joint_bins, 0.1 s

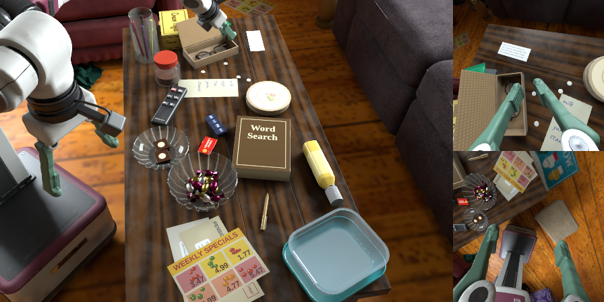R joints 116 8 3 -157 114 -161, 528 3 853, 0 0 -100, 0 -100 0, 100. L joints -23 94 62 -103 47 52, 286 727 592, 16 55 -82, 96 -28 0, 20. Torso joints 397. Camera 937 -193 1350, -37 53 -76, 81 58 0

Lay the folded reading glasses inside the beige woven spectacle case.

128 128 129 128 128 128 255 129 128 128 127 129 128 51 128
